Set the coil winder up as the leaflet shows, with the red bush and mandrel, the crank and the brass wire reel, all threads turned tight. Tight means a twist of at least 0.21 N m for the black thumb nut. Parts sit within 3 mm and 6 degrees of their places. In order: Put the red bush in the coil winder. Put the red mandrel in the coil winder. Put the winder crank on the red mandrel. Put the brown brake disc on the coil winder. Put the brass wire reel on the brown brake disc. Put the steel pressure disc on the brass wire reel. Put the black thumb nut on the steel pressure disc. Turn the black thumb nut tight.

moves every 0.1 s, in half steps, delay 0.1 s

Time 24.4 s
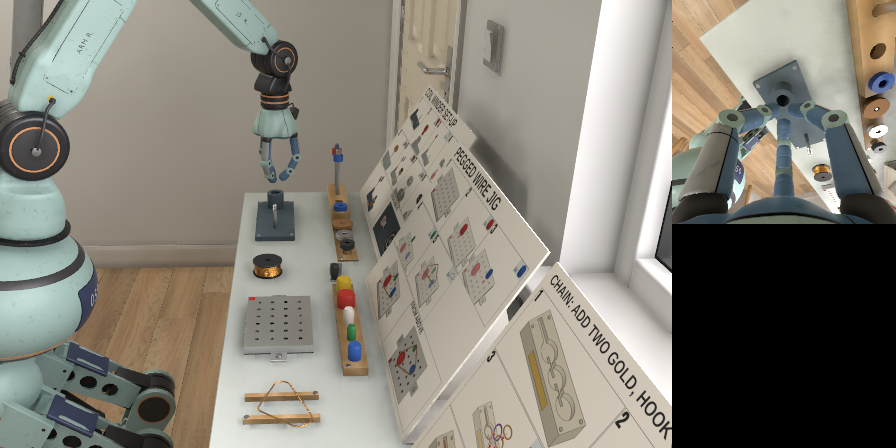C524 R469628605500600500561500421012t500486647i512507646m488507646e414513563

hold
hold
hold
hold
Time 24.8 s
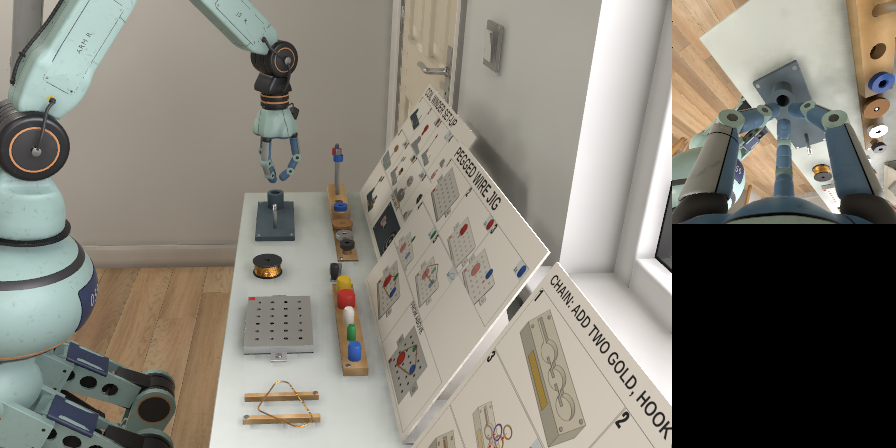C524 R469628605500600500561500421012t500486647i512507646m488507646e414513563

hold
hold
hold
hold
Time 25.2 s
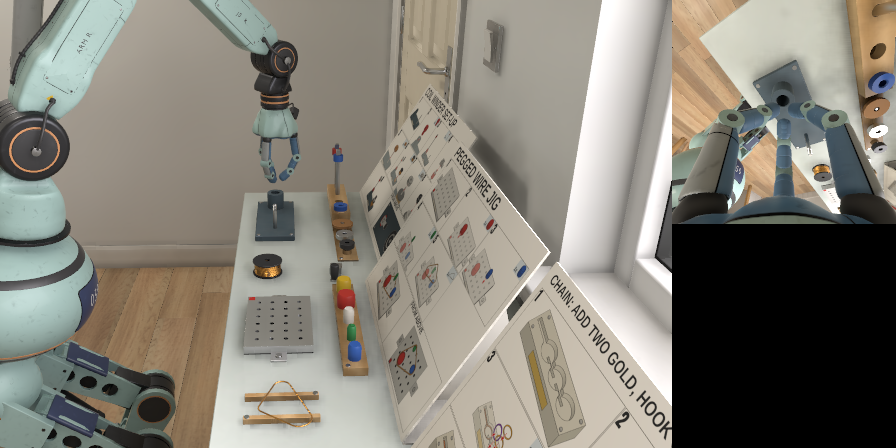C524 R469628605500600500561500421012t500486647i512507646m488507646e414513563

R500496500501500498500t500499500i501501500m499501500
R498480499507500493500t500487500i511506500m489507500
R494460501514500485500
R474446514522500481500i509505500
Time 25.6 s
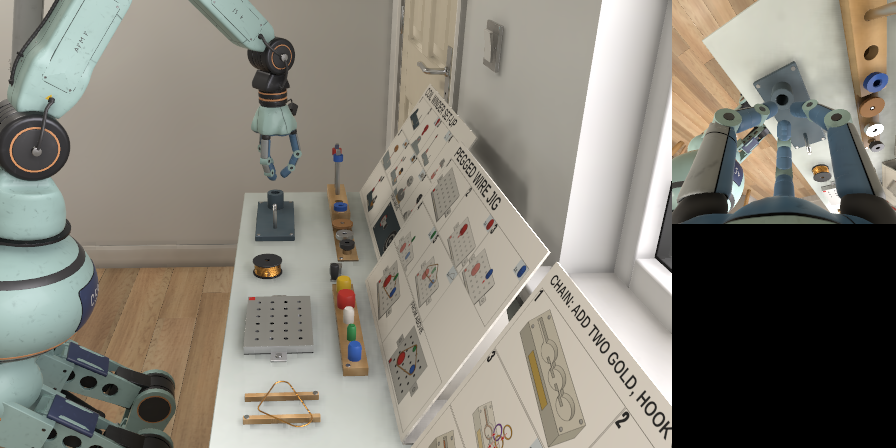C524 R469625605504600503561500421023t500479647i517510646m483510646e413511561

R452440533529500481500
R430444550532500483500
R416448560536498485500m499500500
R410450566535498487500
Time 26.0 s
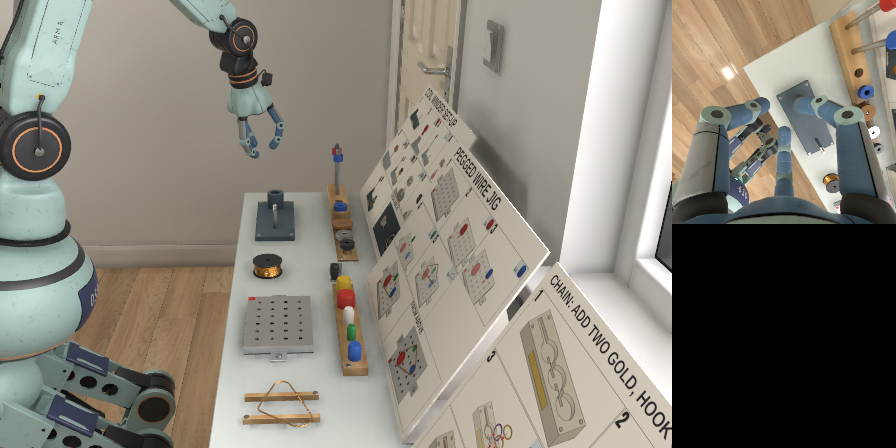C524 R457613614518595525561509422037t500473647i523513646m477514646e398502552

R409450567535498490500
R406450568532496495500
R406450568529496502500
R411450568522496510500
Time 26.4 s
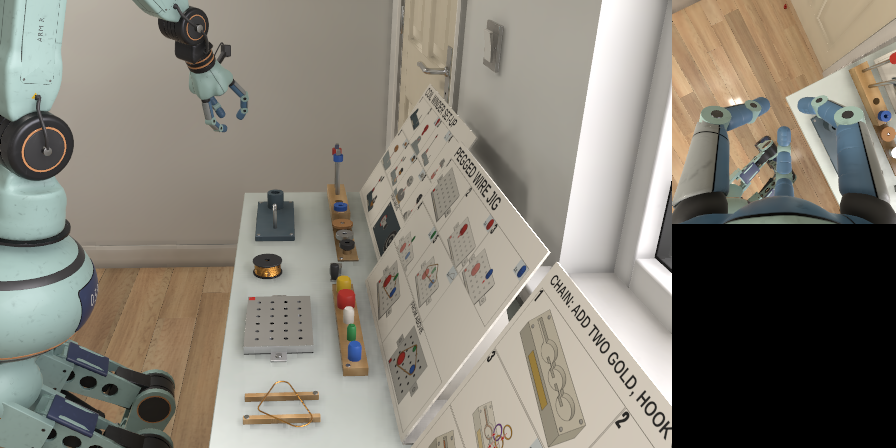C524 R438602629524585547564522426037t500473647i523513646m477514647e385498542

R413452568515494514500
R420454565509494515500
R432462554506494516500
R451474540504494512500
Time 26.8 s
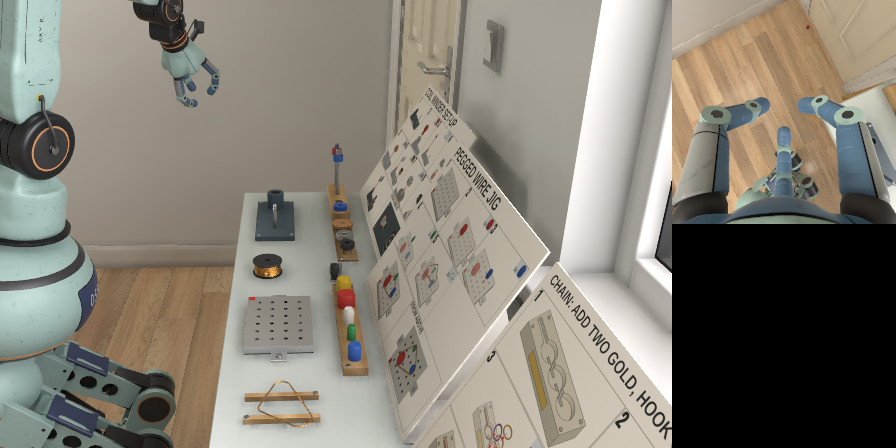C524 R421592643515581556564535431037t500473647i523513646m477513647e383497538

R467482529502496508500
R482490517501498506500
hold
hold
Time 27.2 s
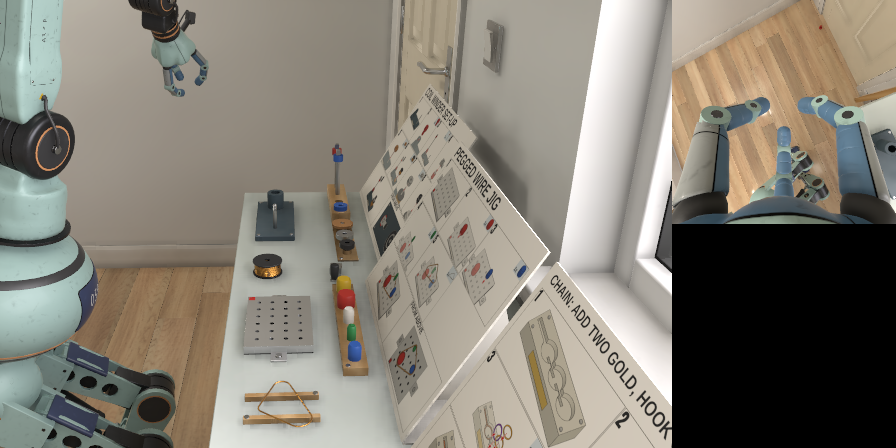C524 R414588648510581557563539433037t500473647i523513646m477514647e384498539

hold
R513500492499496494500
R527500480497488486500
R544500464492480478500
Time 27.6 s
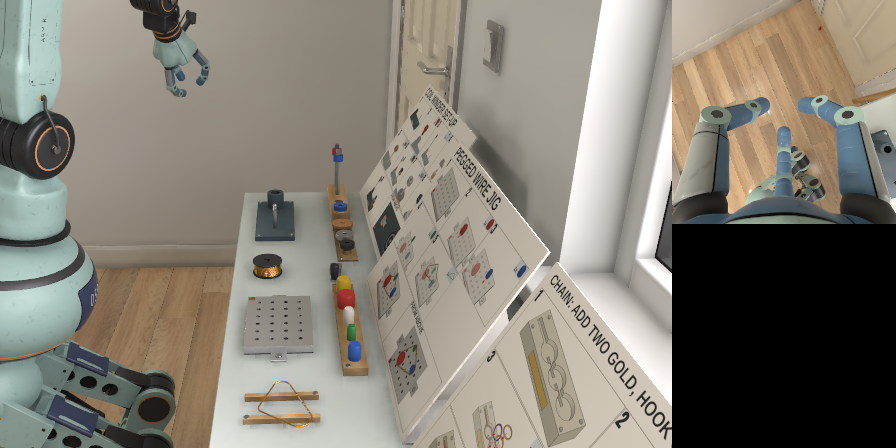C524 R416588647511581557566537435037t500473647i523513646m477513647e384498538

R560502451488476471500
R576502435484468461500
R584502418480460454500
R584502407474456452500
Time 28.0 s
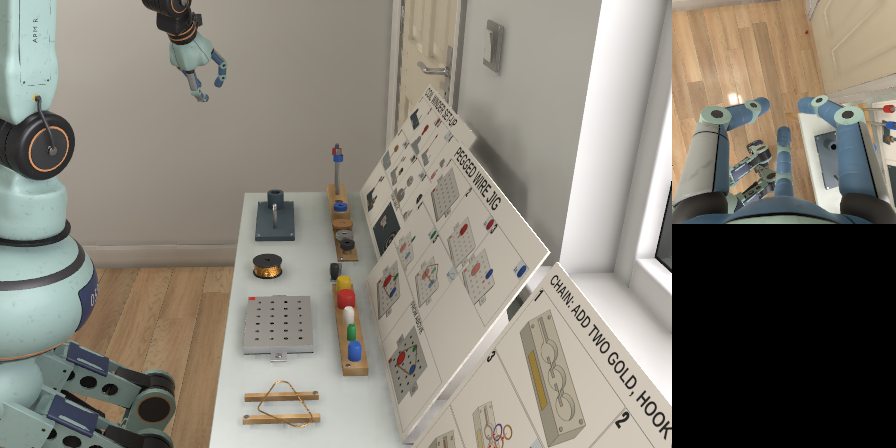C524 R430588635519583553585513449038t500473647i523513646m477513647e381497535

R581502400470454454500
R576502394466452457500
R568502391463452457500
R558502388460452459500
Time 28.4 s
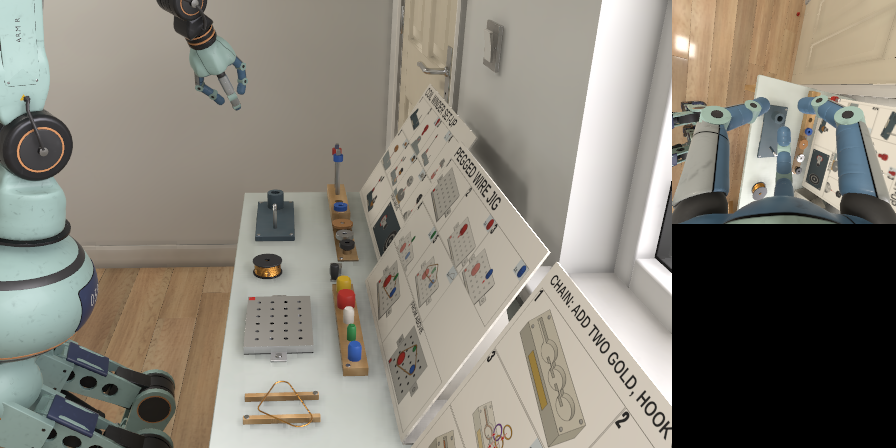C524 R447589613530585543595475483038t500473647i523513646m477513647e375497531

R551502388459452464500
R540502397462458471500
R528502416466466478500
R519502434472474484500
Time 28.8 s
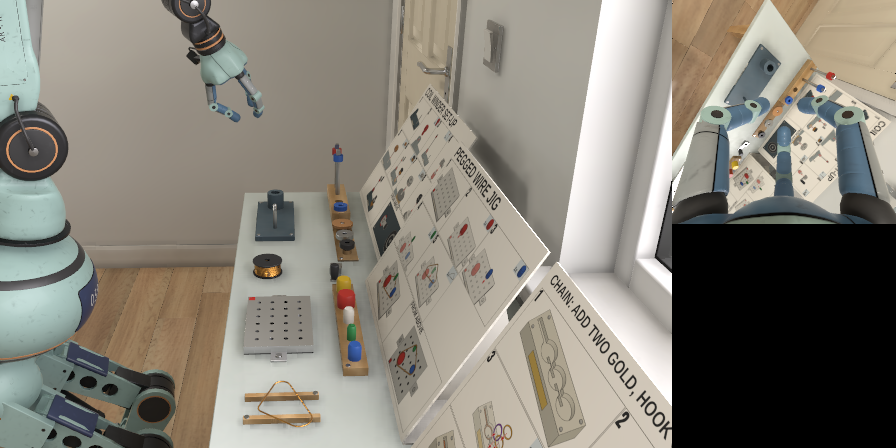C524 R457589590538587531586454524038t500473647i523513646m477513647e367496530

R512502453479482489500
R505500477490490493500
R503500492
hold
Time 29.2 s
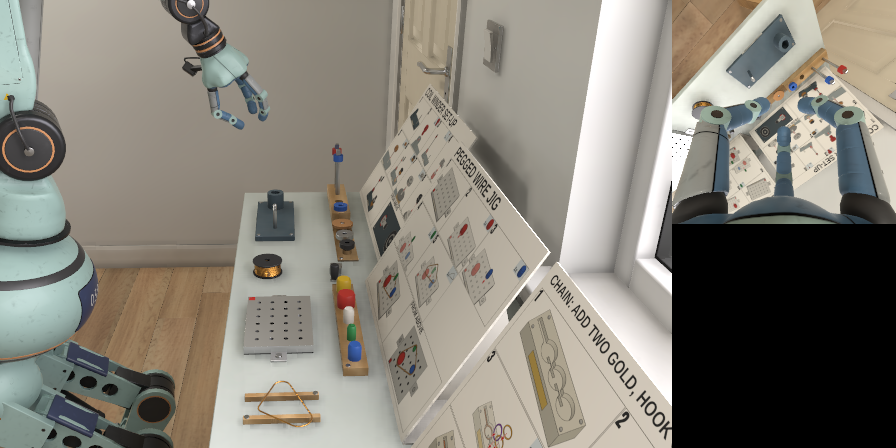C524 R459589582541588526578452539038t500473647i523513646m477513647e363496530

hold
hold
B500501500
B500503500
B500506499
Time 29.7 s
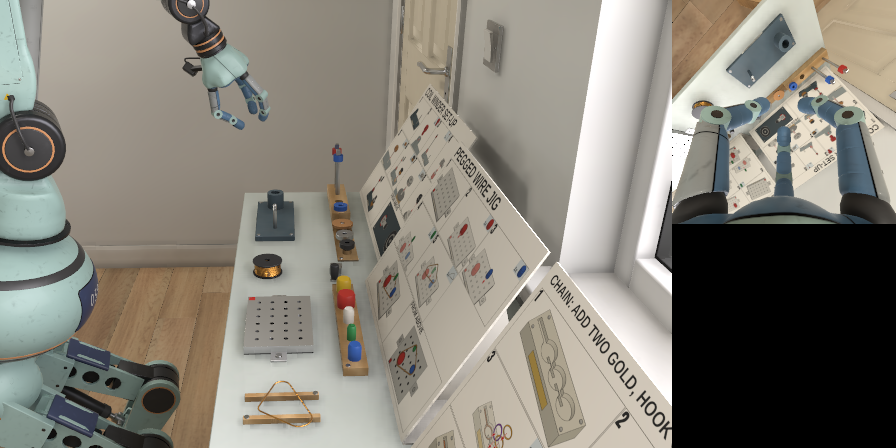C524 R459589582541588526579452539038t500473647i523513646m477513647e363496531

B501508499
B501510499
B501513499
B501515499
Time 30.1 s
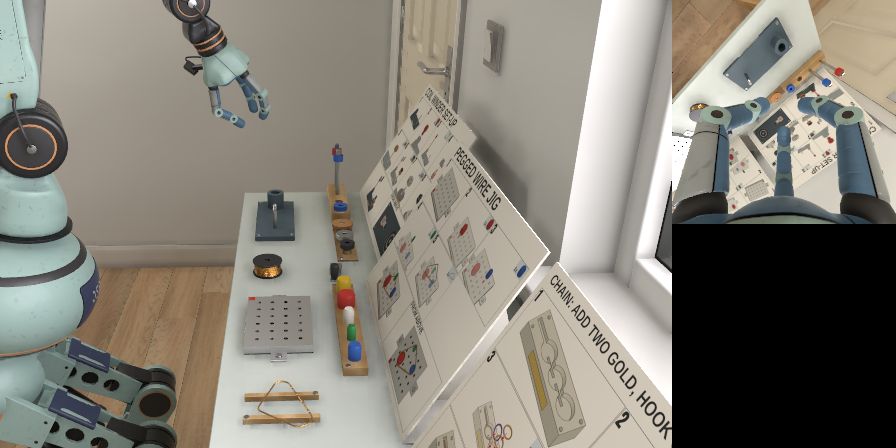C524 R459589585541588525579452539038t500473647i523513646m477513647e363496534

B501517498
B501519498
B502521498
B502523498
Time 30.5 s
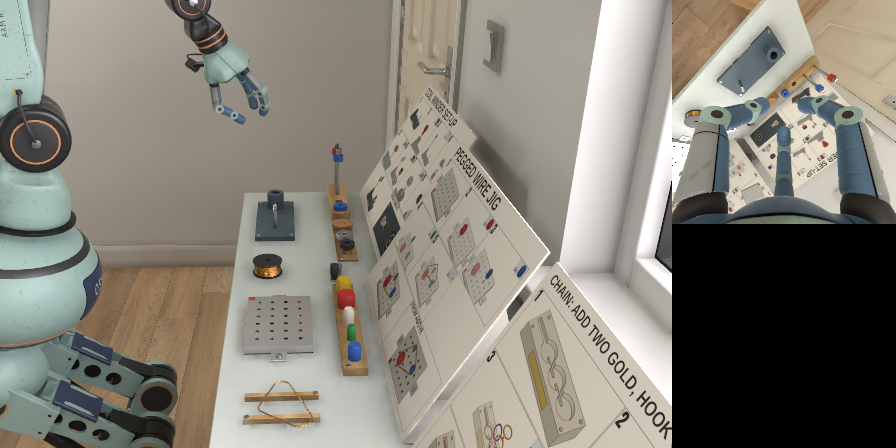C524 R458589593541588525579452538038t500473647i523513646m477513647e362496541

B502525498
B502527497
B502529497
B502530497
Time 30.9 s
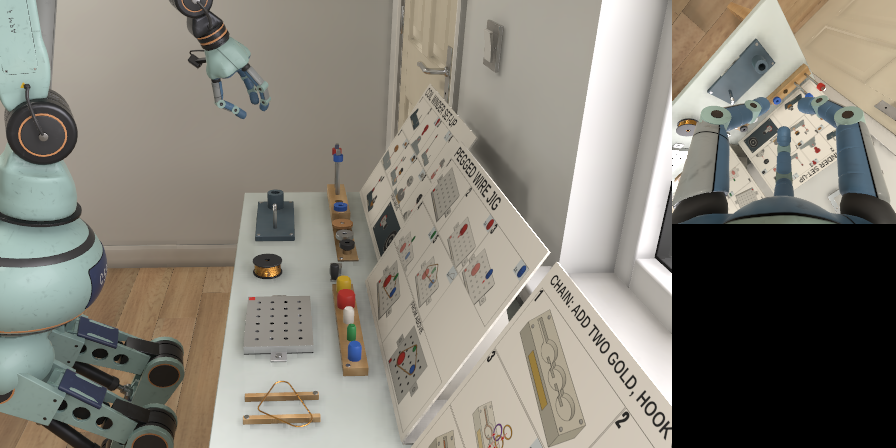C524 R457589603541588525579452538038t500473647i523513646m477513647e361496552

B502531497
B502533497
B502535497
B503535496
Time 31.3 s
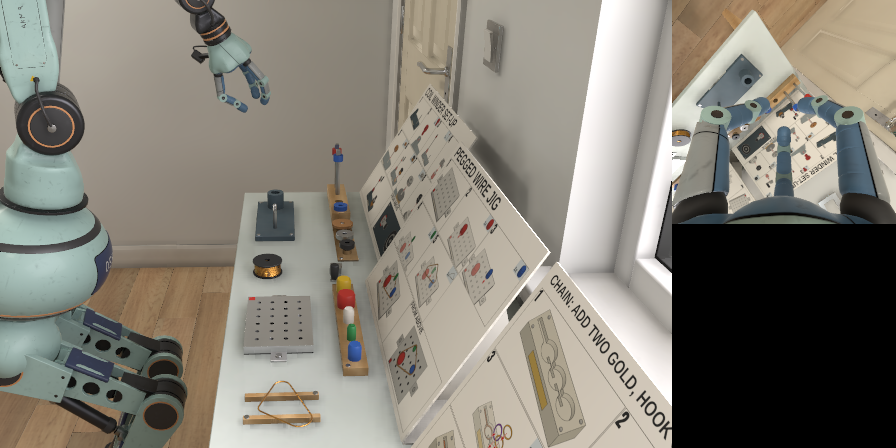C524 R456589616541588524580452537038t500473647i523513646m477513647e360496566

B503537496
B503538496
B503538497
B503539497
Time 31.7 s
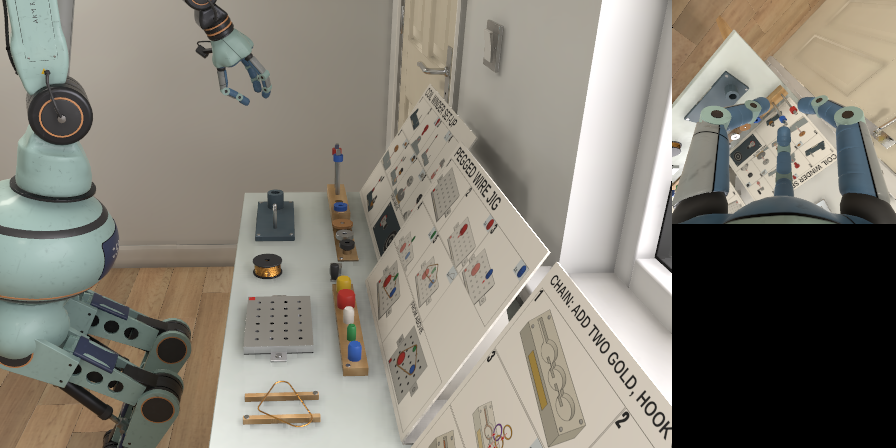C524 R456589631542588524580452536038t500473647i523513646m477513647e359496582

B502539496
B503541496
B503540496
B503540496
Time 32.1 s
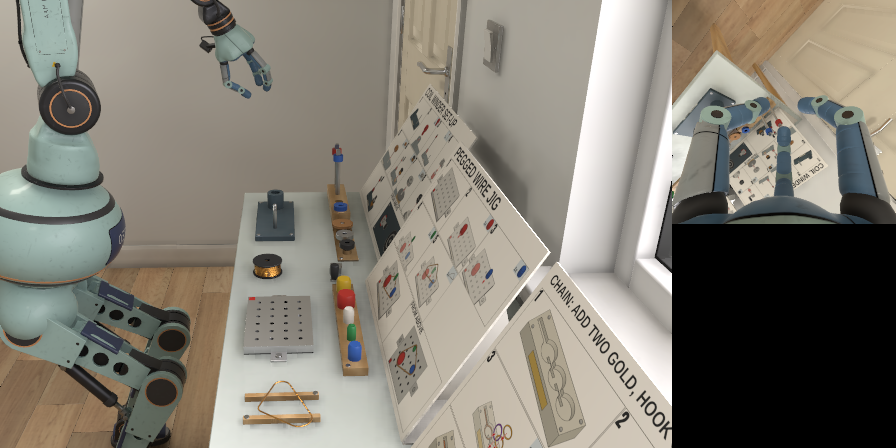C524 R455589648542588524580452535038t500473647i523513646m477513647e358496599

B503541496
B503541496
B503541496
R500500500 B503539496
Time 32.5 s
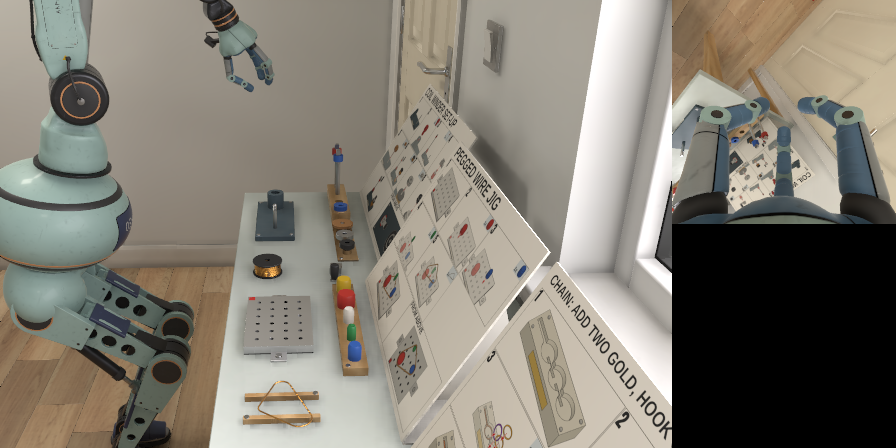C524 R455589665542588523581452534038t500473647i523513646m477513647e357496617

B503539496
B503539496
B502538497
B502537497
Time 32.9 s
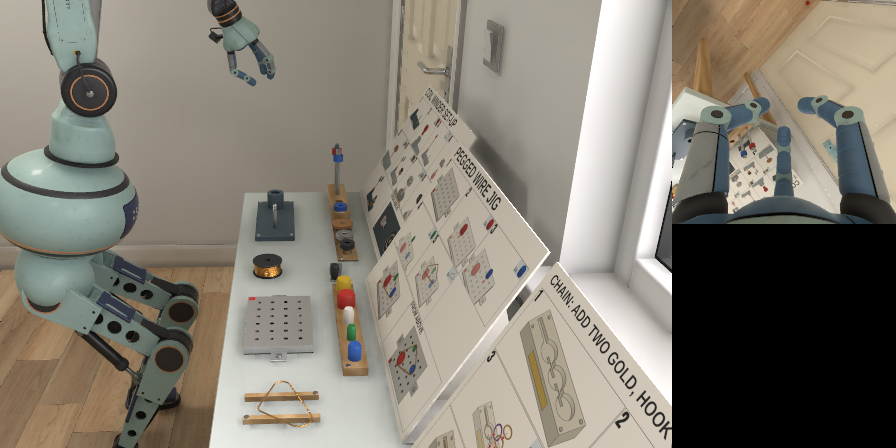C524 R454589680543588522581452533038t500473647i523513646m477513647e356496634

B503536496
B503535496
B502534497
B502533497
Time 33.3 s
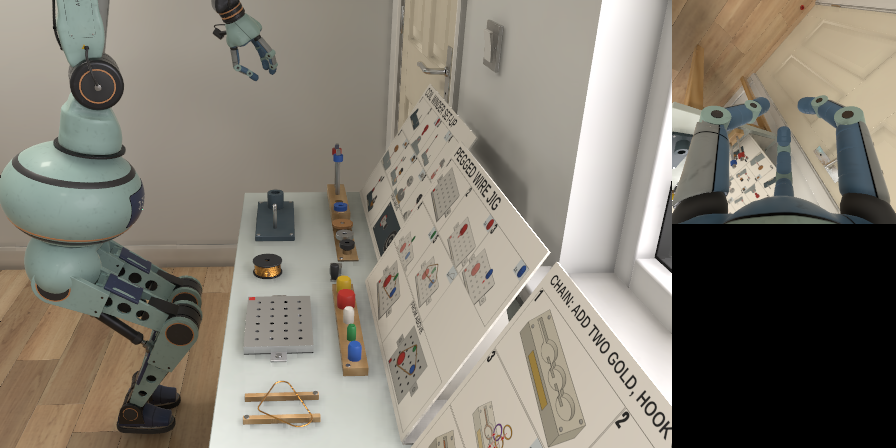C524 R454589695543588522582452533038t500473647i523513646m477513647e355496650

B502531497
B502529497
B502527497
B502526498
